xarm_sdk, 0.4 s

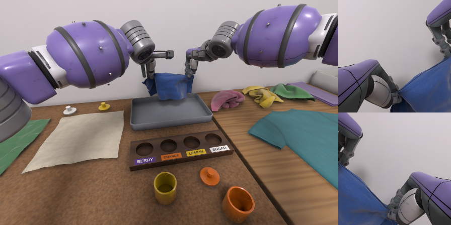R 755 -212 167, 36 5 -93, 92 12 37, 0, tips 16 35 124, 22 48 125, 7 46 124, -12 47 121. L 754 -54 168, 36 -5 -93, -92 14 -36, 0, tips 17 -41 125, 22 -51 126, 4 -47 125, -13 -47 122. Base. Head -12 35. Camera 213 -17 365, 80 -16 -58, -20 -98 0
right.set_servo_cartesian([754.6, -212.0, 166.8, 158.5, -0.2, 97.4])
right.set_gripper_position(0)
right.move_thumb(16.0, 35.2, 123.8)
right.move_index(21.7, 48.4, 125.1)
right.move_middle(7.2, 46.3, 123.5)
right.move_ring(-12.4, 47.4, 121.2)
left.set_servo_cartesian([754.1, -53.7, 167.9, -159.0, 0.3, -98.5])
left.set_gripper_position(0)
left.move_thumb(17.2, -41.3, 124.5)
left.move_index(21.9, -51.4, 126.0)
left.move_middle(4.2, -47.0, 124.9)
left.move_ring(-12.8, -46.9, 122.0)
base.move(0.0, 0.0, 0.0)
head.move(-11.6, 35.4)

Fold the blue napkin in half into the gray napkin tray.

right.set_servo_cartesian([772.4, -212.1, 137.6, 155.1, -0.1, 97.4])
right.move_thumb(20.5, 72.0, 105.4)
right.move_index(17.6, 24.8, 112.7)
right.move_middle(5.3, 38.6, 119.1)
left.set_servo_cartesian([773.6, -54.6, 140.1, -155.2, 0.0, -98.5])
left.move_thumb(20.4, -79.9, 101.7)
left.move_index(17.8, -25.6, 112.7)
left.move_middle(5.2, -36.2, 118.3)
left.move_ring(-12.7, -47.6, 121.9)
